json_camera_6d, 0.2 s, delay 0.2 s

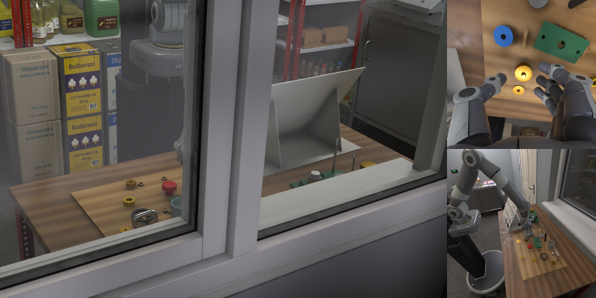R -49 34 1647, -5 90 43, -77 23 -59, 61, tips 0 -43 176, 30 40 178, 0 41 178, -30 40 178. Base. Camera 1641, 6 -90 -43
{"arm": {"position": [-0.049, 0.034, 1.647], "rotation": [0.632, 0.361, -0.686, -0.774, 0.234, -0.589], "gripper": 0.061, "thumb": [0.000, -0.043, 0.176], "index": [0.030, 0.040, 0.178], "middle": [0.000, 0.041, 0.178], "ring": [-0.030, 0.040, 0.178]}, "base": [0.000, 0.000, 0.000]}

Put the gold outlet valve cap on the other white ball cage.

{"arm": {"position": [-0.060, 0.044, 1.651], "rotation": [0.652, 0.355, -0.671, -0.757, 0.243, -0.607], "gripper": 0.061, "thumb": [0.000, -0.043, 0.176], "index": [0.030, 0.040, 0.178], "middle": [0.000, 0.041, 0.178], "ring": [-0.030, 0.040, 0.178]}, "base": [0.000, 0.000, 0.000]}
